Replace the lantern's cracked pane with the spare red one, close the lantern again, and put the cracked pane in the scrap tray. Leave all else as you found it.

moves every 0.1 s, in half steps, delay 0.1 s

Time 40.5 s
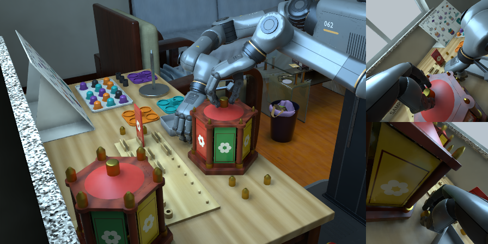C528 R499648508495600494439492421014t517534623i525564624m506564625r486558621e536596616 L521606486492600500600508505024t516474624i525433625m506434625r486432621e619586433

R500412500500504500500i500503500r499508500 Lt500501500i499505500m500505500r500504500
R500440500t500498500i500498500 Lt501494498i500504499m500502499r501506500
R500480500 Lt502479493i499511496m500505497r501507500
Lt504465486i499517493m500508496
Lt505463483i498519491m500510495
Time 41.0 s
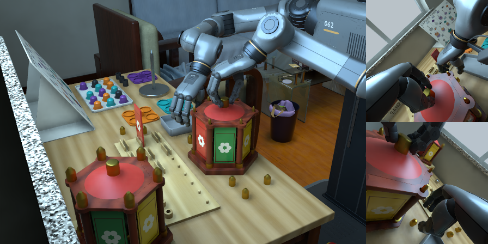C528 R499632507495600494437492422035t517521624i526573625m506573625r485573621e534589616 L521606485492600500600508505016t516471623i525439625m506438625r486440621e619586432

Li498520491m500512495
L500496500t506465484i498521491r500501500
L500488500m500513494
R500492500500502500500 L500476500
R501452502500508500500 L500460500
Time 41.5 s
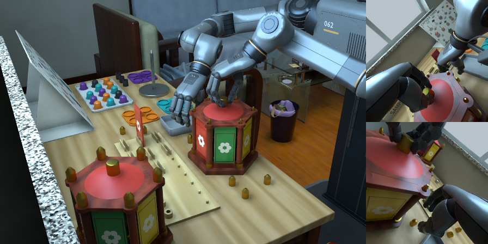C528 R499632507495600494437492422035t517521624i526573625m506573625r485573621e534590616 L521605485492600500600508505013t516468623i525438624m506437625r487444621e619585432

R503408501500514500500 L503448497
R504388498502516499500 L514448476
R511390495502518499500 L526456451
R538410483500518500500e488468468 L537466431e555480471
R566434471500520500500 L543470419
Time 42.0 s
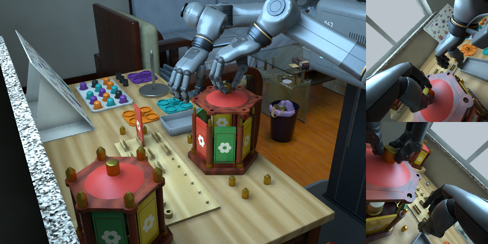C528 R500610507495600495428493431035t517521624i526573625m506573625r485573621e532580613 L523593480492600500600508505013t516468623i525438624m506437625r487444621e621580431

R588464461500520500500 L546472416
R599490456502518499500 L544474417
R603502456502516499500 L543476419
R601506457500514500500 L539478426
R587520463500512500500 L530482445
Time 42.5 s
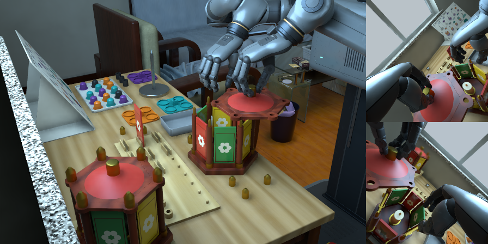C528 R523602497494600496417493444035t517521624i526573625m506573625r485573621e528576598 L535586457492600500600508505013t516468623i525438624m506437625r487444621e640577424

R567538472500510500500 L519488465
R537544484500506500500e503524463 L508494483497500499500
R511540495e503524488
R501524502
R501508502
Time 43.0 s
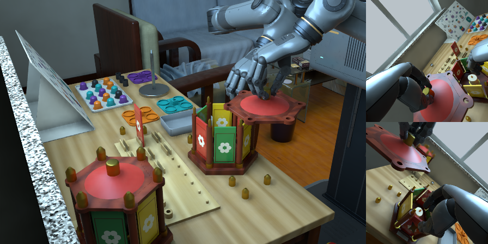C528 R538610490493600497413493451035t517521624i526573625m506573625r485573621e528579586 L540583448492600499600508505013t516468623i525438624m506437625r487444621e647575423

L501498502
hold
R500502500t500503500i500498500m500497500r500497500 Lt507466485m500514494
R498518501t500505500i500496500m500494500r500495500
R497534499t500505500i500496500
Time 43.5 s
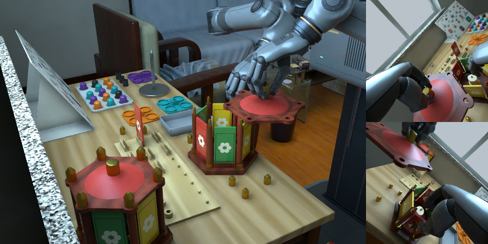C528 R538612491494600497413493451034t517521624i526572625m506572625r485572621e528579586 L540583449492600499600508505013t516468623i525438624m506437625r487444621e646575423

R497542499499500498500t500505500i500496500m500494500r500495500
R497542499t500504500i500496500m500494500r500495500
R500524500t500504500i500496500m500494500r500495500
Rt500504500i500496500m500494500r500495500
R500500500t500504500i500495500m500494500r500495500
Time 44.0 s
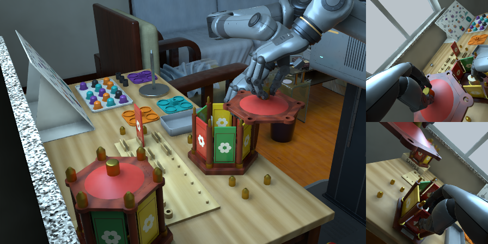C528 R537621490495600497413494451020t517529624i525566625m506563625r486564621e529583587 L540583449492600499600508505013t516468623i525438625m506437625r487444621e646575423

R500500500t500504500i500495500m500494500r500495500
Rt500504500i500495500m500494500r500495500
Rt500504500i500495500m500494500r500495500
Rt500505500i500495500m500495499r500495500
Rt500505500i500495500r500495500
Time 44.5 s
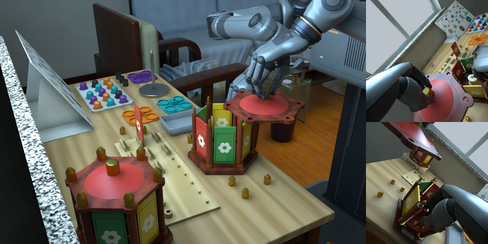C528 R537621490495600496413494451006t517534624i525559625m506554625r487557621e529583587 L540583449492600499600508505013t516468623i525438625m506437625r487444621e646575423

Rt500500499i500495500m500499499r500496500
Rt500502499m500498499r500497500
Rt501512496i500495498m500495498r500495500
R500498500t503524492i499491496m500493497
R500484500t504531487i499487493m500491495r500495498
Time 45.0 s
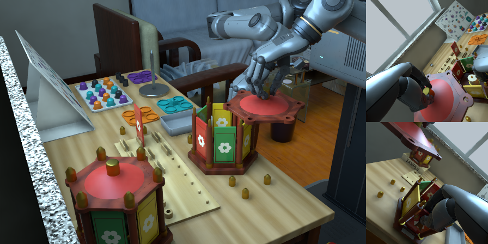C528 R537621490495600496413494451003t517534624i524554625m506553625r487552621e529583587 L540583449492600499600508505013t516468623i525438625m506437625r487444621e646575423

R503466503t504529487r501493497
R517448510m500490495r501492496
R532440517i499485493r500494497
R532448518t503527488
R526462515r500496498e499490494
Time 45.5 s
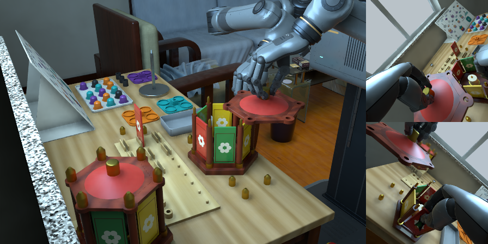C528 R541611492494600496413493451000t517538623i524555624m506552625r487549621e528578587 L540583449492600499600508505013t516468623i525438625m506437625r487444621e646575423

R515480509
hold
hold
hold
R494498516499500503500
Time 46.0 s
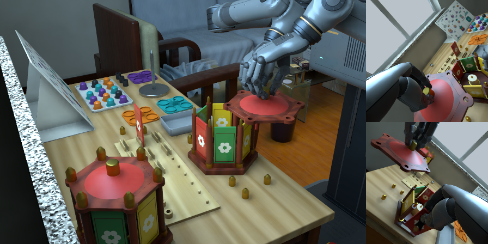C528 R544606494494600496413493451000t517538623i524555624m506552625r487549621e528577586 L540583449492600499600508505013t516468623i525438625m506437625r487444621e646575423

R486498537498500505500
R473498567496500506500
R458498587495498509500
R435502580494498511500
R414508563494498511500
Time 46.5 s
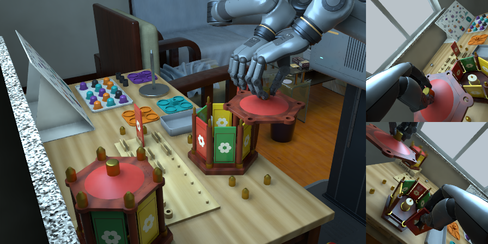C528 R538606507489599494414488450000t517538623i524555624m506552625r487549621e529576603 L540583449492600499600508505013t516468623i525438625m506437625r487444621e646575423

R400514547494498511500
R395516538494498511500
R396514538493500510500
R396514538493500510500
R398514537494498511500
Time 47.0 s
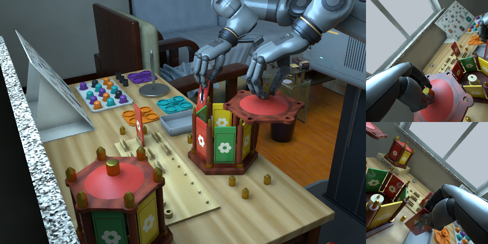C528 R509609521479597487417475450000t517538623i524555624m506552625r487549621e538573628 L540583449492600499600508505013t516468623i525438625m506437625r487444621e646575423

R404514534494498511500
R426512526495500509500
R454508519496500506500
R478502510
R495500502
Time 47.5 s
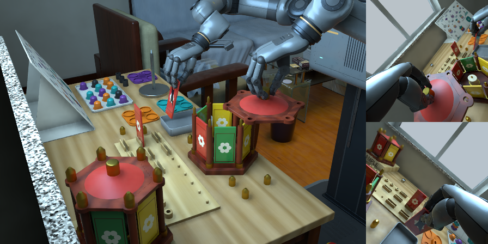C528 R488612528472594483420467451000t517538623i524555624m506552625r487549621e543573635 L540583449492600499600508505013t516468623i525438625m506437625r487444621e646575423

hold
hold
R504512500
R505528502500498500500
R504542500
R502548499
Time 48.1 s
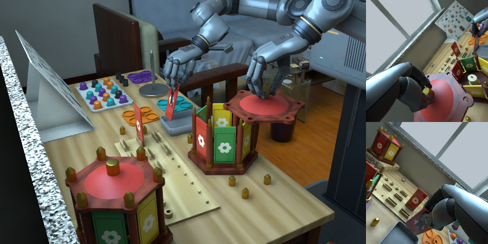C528 R489615528472594483420467450000t517538623i524555624m506552625r487549621e544573636 L540583449492600499600508505013t516468623i525438625m506437625r487444621e646575423

R500540500
R500524500
R503512501 Lt507467485m500515493
hold
hold
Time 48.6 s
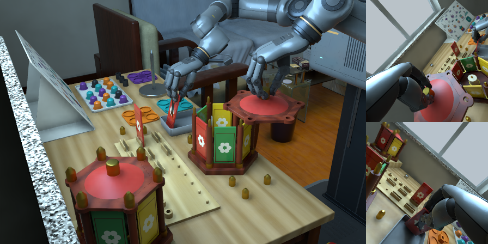C528 R489624528472594482420467450000t517538623i524555624m506552625r487549621e543577635 L540583449492600499600508505013t516468623i525438625m506437625r487444621e646575423

hold
R510498502t501514495i499492497m500495498r500498499
R519500507t500499500i500499500m500499500r500499500
R524508509i500501500m500501500r500501500
R526516510t500499500i500502500m500502500r500502500
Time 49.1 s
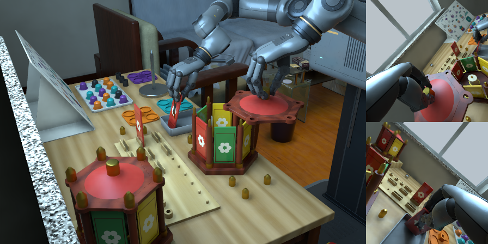C528 R491624529472594482420467450000t517537624i524555625m506552625r487549621e544576636 L540583449492600499600508505013t518468623i525438625m506438624r487444621e646575423

R526524510t500499500i500502500m500503500r500503500
R526528508t500498500i500503500m500503500r500504500
R523532507t500492500i501509500m500512500r499513500
R521534508t500486499i501513500m500516499r498517500
R524536509t500484500i502516500m500518500r498519500 Lt504467485
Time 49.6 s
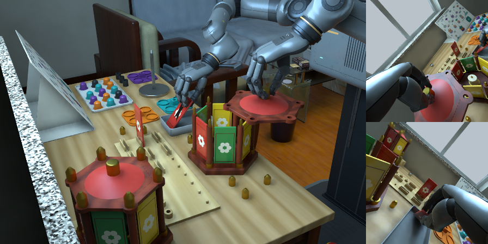C528 R498631531472594482420467450009t517533624i525560625m506557625r487554621e546577639 L540583449492600499600508505013t518468623i525438625m506438624r487444621e646575423

R526534508i501511500r499514500
R524532509t500495500m500506500
R522526510
R523510512
R525492511
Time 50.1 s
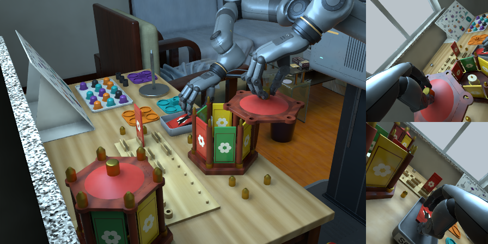C528 R504640534472594482420467450041t517518624i526575625m506575625r485575621e548579641 L540583449492600499600508505013t517468623i525438624m506438624r487444621e646575423

R516478506
R504468500
R488446492
R474430481501500497500
R452434467503504492500
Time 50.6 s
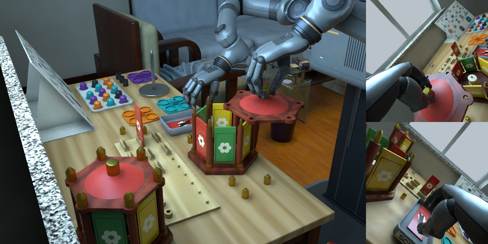C528 R507632535472594482420467450041t517518623i526575625m506575624r485575621e549574642 L540583449492600499600508505013t517468623i525438624m506438624r487444621e646575423

R433446453506506489500
R426454448508504488500
R425456446508504488500
R428458447508506488500
R426458448506506489500
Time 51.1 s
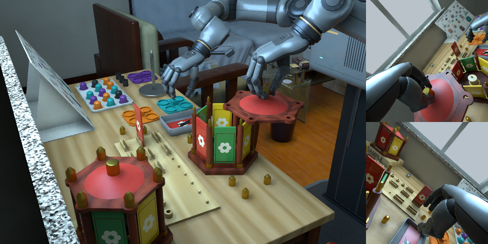C528 R489617523481598489415478452041t517518623i526575625m506575624r485575621e538578627 L540583449492600499600508505013t517468623i525438624m506438624r487444621e646575423

R423464445506506489500
R421476446506506489500
R423492445507506490500
R430508450506504493500
R447516465
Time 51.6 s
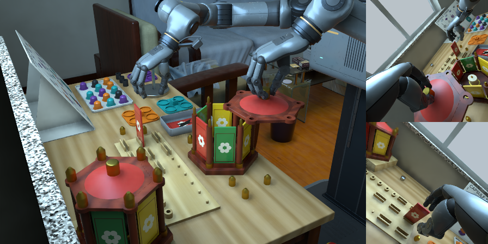C528 R469610508492600496411491455041t517518623i526575625m506575624r485575621e529578602 L540583449492600499600508505013t517468623i525438624m506438624r487444621e646575423

R468520482
R486512493
R496504500498502501500
hold
hold
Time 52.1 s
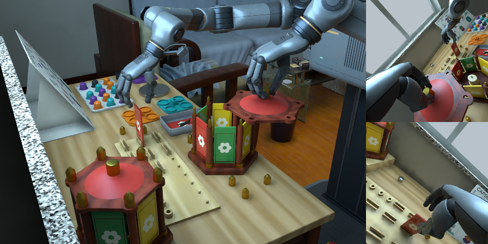C528 R461613502494600497410493456041t517518623i526575625m506575624r485575621e528579592 L540583449492600499600508505013t517468623i525438624m506438624r487444621e646575423

hold
R501500502
R501510502t500506500i500495500m500495500r500495500
R498528501 Lt504468485i498522490
R496540500m500495500r500495500e503522501
R496544500t499504500i500495500m500495500r500495500e502528495
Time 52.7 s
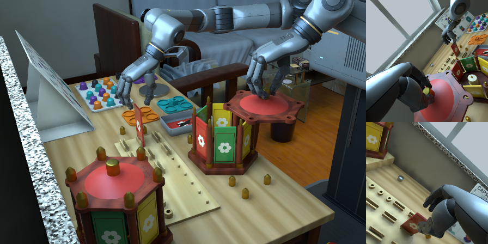C528 R461616502494600497410493456034t517522623i526572625m506572625r485572621e528580592 L540583449492600499600508505013t517468623i525438624m506438624r487444621e646575423

R497536499t499503500i500495500m500495500r500495500e503516501
Rt500503500i500495500m500495500r500495500e501502502
Rt500504500i500495500m500495500r500495500
Rt500504500i500495500m500495500r500495500
Rt500504500i500495500m500495500r500495500
